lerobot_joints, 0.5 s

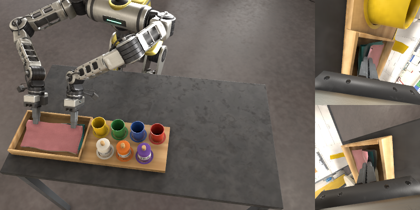R joints 79 43 -88 95 49 -52 -40, 610 -158 42, 68 18 -71, -68 -18 -71, 2. L joints 109 -2 -128 86 65 -65 25, 565 5 39, 68 18 -71, 68 19 71, 2. Torso joints 303. Base. Camera 942 552 1003, -52 -21 -82, -38 93 0
{"right_j1.pos": 79.1, "right_j2.pos": 43.0, "right_j3.pos": -87.6, "right_j4.pos": 95.2, "right_j5.pos": 48.7, "right_j6.pos": -52.1, "right_j7.pos": -40.1, "right_grip.pos": 2, "left_j1.pos": 108.9, "left_j2.pos": -2.1, "left_j3.pos": -127.7, "left_j4.pos": 85.6, "left_j5.pos": 65.3, "left_j6.pos": -65.0, "left_j7.pos": 24.9, "left_grip.pos": 2, "t1.pos": 303.4, "forward.pos": 0.0, "left.pos": 0.0, "turn_left.pos": 0.0}

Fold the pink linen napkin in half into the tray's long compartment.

{"right_j1.pos": 79.5, "right_j2.pos": 42.5, "right_j3.pos": -87.6, "right_j4.pos": 94.7, "right_j5.pos": 48.9, "right_j6.pos": -52.6, "right_j7.pos": -40.5, "right_grip.pos": 11, "left_j1.pos": 109.3, "left_j2.pos": -1.6, "left_j3.pos": -127.5, "left_j4.pos": 85.6, "left_j5.pos": 65.5, "left_j6.pos": -64.5, "left_j7.pos": 23.9, "left_grip.pos": 14, "t1.pos": 303.4, "forward.pos": 0.0, "left.pos": 0.0, "turn_left.pos": 0.0}
